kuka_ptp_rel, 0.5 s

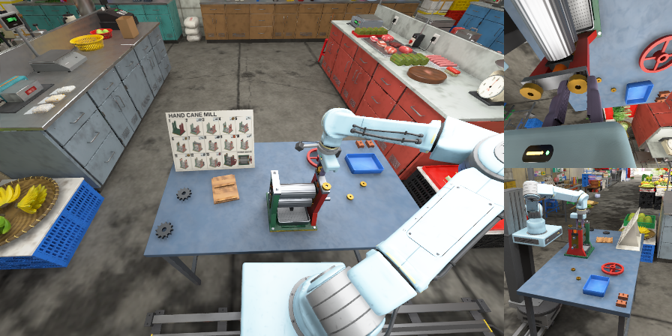R joints 62 60 88 118 143 -90 -14, 483 -71 248, 0 -1 -100, 100 3 0, 27. Torso joints 595. Base. Head 0 49. Camera 18 184 779, 65 0 -76, 0 -100 0

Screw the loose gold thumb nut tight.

PTP_REL {A1 -0.49, A2 -13.55, A3 -12.58, A4 1.09, A5 3.95, A6 17.41, A7 43.99}
GRIP(18.2)
